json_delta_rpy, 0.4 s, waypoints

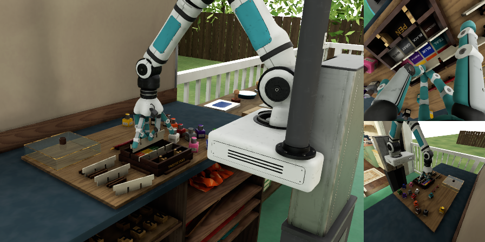R 517 60 93, 0 0 -100, 100 0 0, 3, tips 0 -8 146, 102 -33 138, 6 7 148, -7 8 147, -95 -31 143. Base. Camera -302 942 560, 57 -76 -32, -79 -61 4

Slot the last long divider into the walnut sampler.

{"arm": {"position": {"x": 0.6, "y": -0.6, "z": -3.8}, "rotation": {"roll": 0.2, "pitch": -3.1, "yaw": -1.0}, "grip": 0.00, "thumb": {"thumb_x": 0.0, "thumb_y": 6.2, "thumb_z": -3.4}, "index": {"index_x": 1.0, "index_y": -0.1, "index_z": -0.5}, "middle": {"middle_x": -4.8, "middle_y": -6.6, "middle_z": -5.2}, "ring": {"ring_x": 5.0, "ring_y": -4.9, "ring_z": -4.1}, "little": {"little_x": 0.4, "little_y": 0.0, "little_z": 0.2}}, "base": {"forward": -0.1, "left": 0.0, "turn_left": 0.0}}
